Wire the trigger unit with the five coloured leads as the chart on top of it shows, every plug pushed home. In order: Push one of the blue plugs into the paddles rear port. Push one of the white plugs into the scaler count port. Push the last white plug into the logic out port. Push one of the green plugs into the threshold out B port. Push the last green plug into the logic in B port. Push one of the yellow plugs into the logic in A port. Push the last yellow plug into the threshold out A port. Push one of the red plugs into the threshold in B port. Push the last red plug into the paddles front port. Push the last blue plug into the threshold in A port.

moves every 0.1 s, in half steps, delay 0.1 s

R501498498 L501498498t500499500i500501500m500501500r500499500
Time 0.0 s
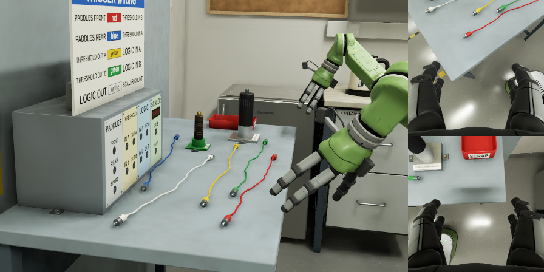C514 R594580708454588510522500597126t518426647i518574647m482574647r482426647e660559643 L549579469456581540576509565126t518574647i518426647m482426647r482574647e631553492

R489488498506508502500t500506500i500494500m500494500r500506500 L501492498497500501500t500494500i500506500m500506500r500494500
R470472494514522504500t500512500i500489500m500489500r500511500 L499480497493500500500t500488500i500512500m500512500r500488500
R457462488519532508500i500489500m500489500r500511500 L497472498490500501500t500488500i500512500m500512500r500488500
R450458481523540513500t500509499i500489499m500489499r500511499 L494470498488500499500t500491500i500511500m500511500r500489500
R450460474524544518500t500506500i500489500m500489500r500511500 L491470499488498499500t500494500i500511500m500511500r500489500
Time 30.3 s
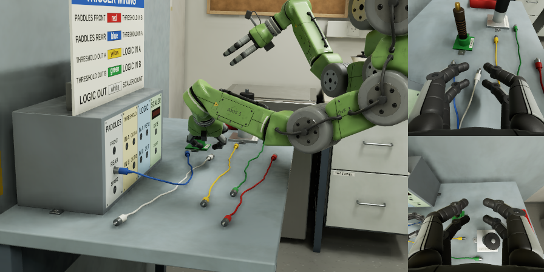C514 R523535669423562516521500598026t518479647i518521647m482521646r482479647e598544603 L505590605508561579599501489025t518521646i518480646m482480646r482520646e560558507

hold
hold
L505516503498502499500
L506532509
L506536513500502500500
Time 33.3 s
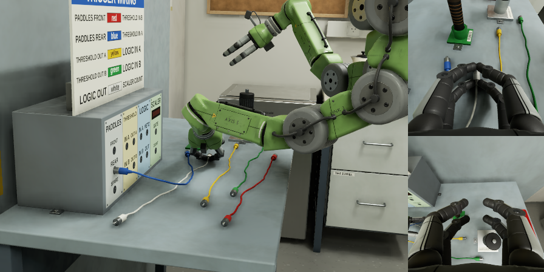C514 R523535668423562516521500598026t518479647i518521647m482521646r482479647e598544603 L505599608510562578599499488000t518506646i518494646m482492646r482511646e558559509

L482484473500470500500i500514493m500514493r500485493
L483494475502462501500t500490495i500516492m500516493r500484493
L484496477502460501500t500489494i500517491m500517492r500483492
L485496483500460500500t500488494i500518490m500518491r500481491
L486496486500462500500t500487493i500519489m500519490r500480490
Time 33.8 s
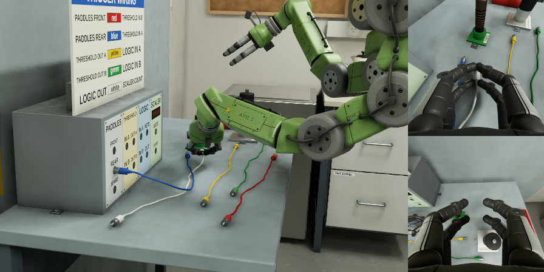C514 R523535668423562516521500598026t518479647i518521647m482521646r482479647e598544603 L500594602488561578599500515000t518505646i518495646m482492646r482511646e566561503

L487494487500462500500t500486493i500521489m500520489r500479490
L488494485500460500500t500486492i500522488m500522488r500478489
L488494485500460500500t500485492i500523487m500523488r500477488
L490494486501460503500t500484491i500524486m500524487r500475487
L490494486501460503500t500483491i500525485m500525486r500474486
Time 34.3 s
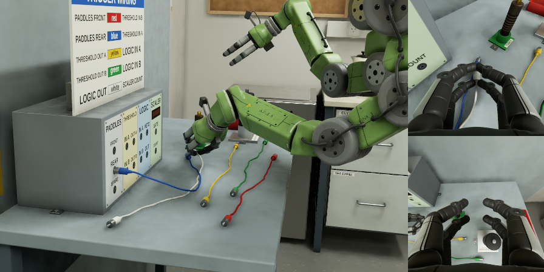C514 R523535668423562516521500598026t518479647i518521647m482521646r482479647e598544603 L495593599462562569587499549000t518505646i518495646m482492646r482511646e573562500

L488494485500460500500t500482490i500526484m500526484r500473485
L487492487500460500500i500527483m500527483r500472484
L487494487500460500500t500481489i500528482m500528483r500471483
L487494487500460500500t500480488i500529481m500529482r500470482
L487492484500460500500i500530481m500530481r500469482
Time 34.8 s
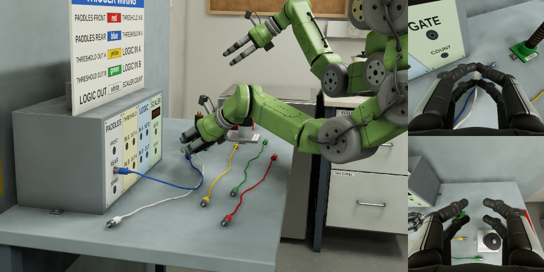C514 R523535668423562516521500598026t518479647i518521647m482521646r482479647e598544603 L491592595440561551564499576000t518505646i518495646m482492646r482511646e575561502

L488492482500460500500t500479487i500531479m500531479r500468480
L486492481500460500500t500478487i500532479m500532479r500467480
L484488477500462500500t500477486i500533477m500533478r500466478
L479488477500464500500t500477485i500534476m500534476r500465477
L473498482500474500500t500476484i500535475m500535475r500464476
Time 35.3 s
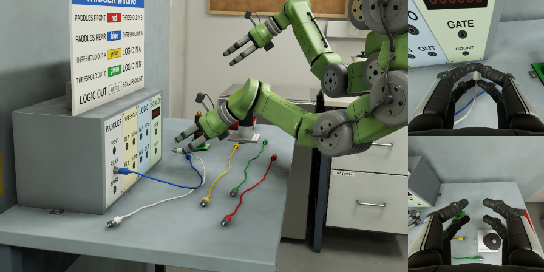C514 R523535668423562516521500598026t518479647i518521647m482521646r482479647e598544603 L486590590426561527534499594000t518504645i518495646m482492646r482510646e574560508

L469508492500484500500t500475484i500536474m500536474r500463475
L479508496i500537473m500537473r500462474
Re494514513 Lt500474483i500538472m500538472r500461473e492512509
Lt500474482i500538471m500539471r500460472
Lt500473482i500539470m500539470r500459471
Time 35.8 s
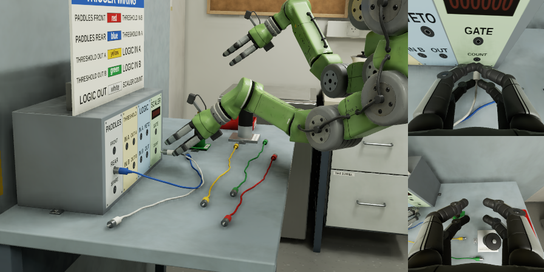C514 R523535668423562516521500598026t518479647i518521647m482521646r482479647e598545604 L481591588423561517521499598000t518504645i518495645m482492646r482510646e571559512

R502498497 Lt500472481i500540469m500540469r500459470
Lt500472480i500541467m500541467r500458468
Lt500471479i500541466m500542466r500457467
Li500542465m500543465r500456466
Lt500470478i500543464m500543464r500456465
L496498499497498501500i500544463m500544463r500455464
L492496502t500469477i500544462m500545462r500454463
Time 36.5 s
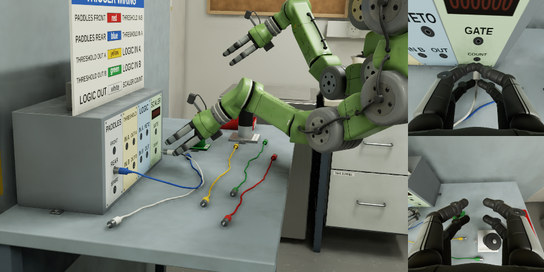C514 R523535668423562516521500598026t518479647i518521647m482521646r482479647e598546604 L481591588423561517521499598000t518504645i518495645m482492646r482510646e571559512

L489496502500498500500t500468476i500545460m500545460r500454461
L487496501
L487498501
L490498501
L490498501
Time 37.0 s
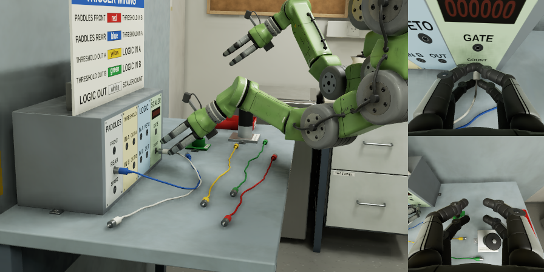C514 R523535668423562516521500598026t518479647i518521647m482521646r482479647e598546604 L477590589423562515520500598000t518504645i518495645m482492646r482510646e569558515

L487498501
L484498502
L482498502m500545461
L479498503
L480498501
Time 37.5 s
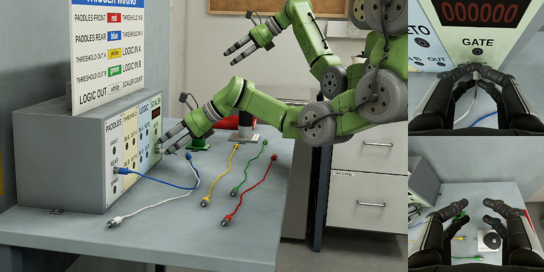C514 R523535668423562516521500598026t518479647i518521647m482521646r482479647e598546604 L475590589423562515520500598000t518504645i518495645m482492646r482510646e567557516

Lr500454462
hold
hold
L493500500
L501500498t500469477i500544462r500454463
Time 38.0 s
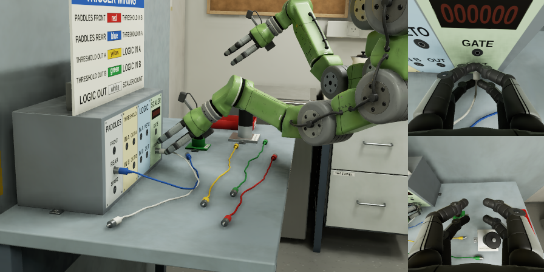C514 R524535668423561516521500598026t518479647i518521647m482521646r482479647e598546604 L475590589423563515520500598000t518504645i518495645m482492646r482510646e566556517

Lt500478485i500535474m500536474r500463475
Lt500497496i500511493m500513492r500486492
Lt500511501i500491500m500493500r500504500
Lt500512502i500488502m500490501r500507501
L499498497i500488502m500489501r500508501
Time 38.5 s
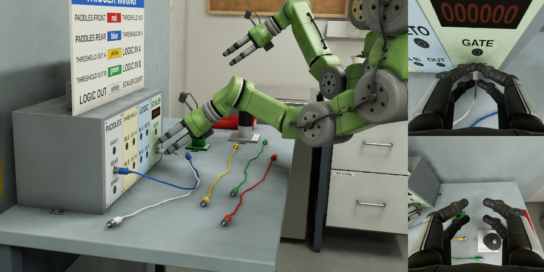C514 R523535668423562516521500598026t518479647i518521647m482521646r482479647e597546604 L475590589423562515520500598000t518509645i518493644m482490645r482511645e567557516

Lm500492501r500508501
Lm500498500r500503500
Lr500500501
Lr500498500
hold
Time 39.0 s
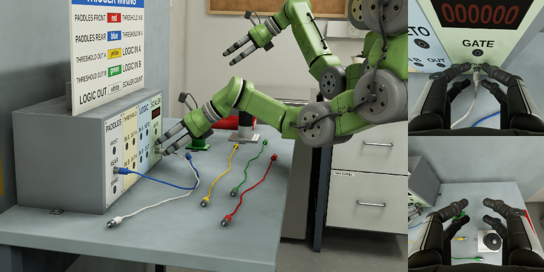C514 R523535668423562516521500598026t518479647i518521647m482521646r482479647e598546604 L475590589423562515520500598017t518517647i518483646m482482646r482518647e567557516

hold
hold
R484506470500494500500 L520480492
R467514442500488500500 L534460482
R455520420500486500500 L524456453
R450522409502484501500 L501464426
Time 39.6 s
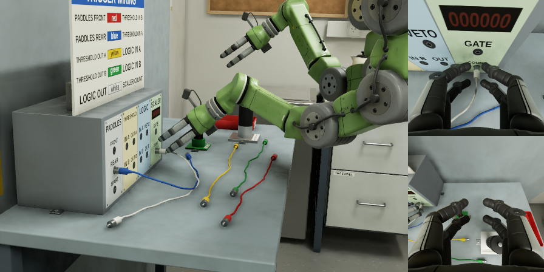C514 R519537663423562513517500599026t518479647i518521647m482521646r482479647e597547602 L478587588423561515520500598018t518517647i518483646m482482646r482517646e569557514

R445524406502482501500 L481472406
R444524407499482502500 L469476398t500503500i500497500m500498500r500503500
R444524410499482502500 L468476397t500504500i500496500m500497500r500504500
R446524411499482502500 L470474396
R447524410500482500500 L472472397
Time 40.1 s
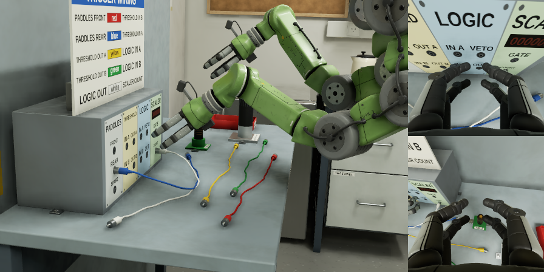C514 R505544639421561502502500600026t518479647i518521647m482521646r482479647e597551593 L474579565423562516520500598022t518519647i518481646m482481646r482519646e573560500

R449524406500484500500 L473470396
R453522404499484502500 L473466396
R456524404499484502500 L475466397
R457522402499484502500 L475464397
R460520401499484502500 L478462396
